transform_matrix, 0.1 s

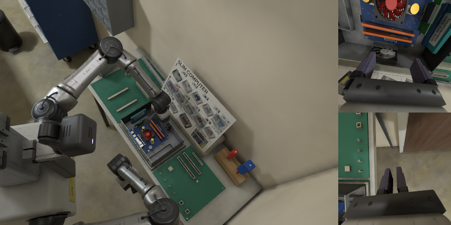R 324 -67 99, 31 -48 -82, -84 -54 0, 13. L 507 270 111, 1 -1 -100, -44 90 -1, 84. Base. Camera 359 -243 1254, 16 42 -90, 98 -20 8
right matrix: 0.445 -0.839 0.312 0.324 -0.686 -0.543 -0.483 -0.067 0.575 0.001 -0.818 0.099; gripper: 0.013
left matrix: -0.898 -0.441 0.009 0.507 -0.441 0.898 -0.009 0.270 -0.005 -0.012 -1.000 0.111; gripper: 0.084
base: 0.000 0.000 0.000

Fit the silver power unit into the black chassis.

right matrix: 0.445 -0.839 0.312 0.323 -0.686 -0.543 -0.484 -0.067 0.575 0.001 -0.818 0.099
left matrix: -0.886 -0.464 0.020 0.475 -0.464 0.886 -0.022 0.317 -0.008 -0.029 -1.000 0.113; gripper: 0.076
